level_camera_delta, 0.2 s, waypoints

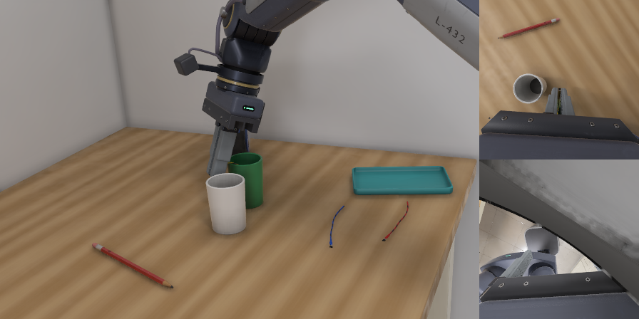R 743 94 751, 0 100 0, 99 0 17, 110. L -60 339 845, -31 94 -13, -38 1 92, 6. Camera 1270, -3 36 93, 100 8 0

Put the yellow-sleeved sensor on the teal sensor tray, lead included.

R500500500500500500500 L500500500500500500494
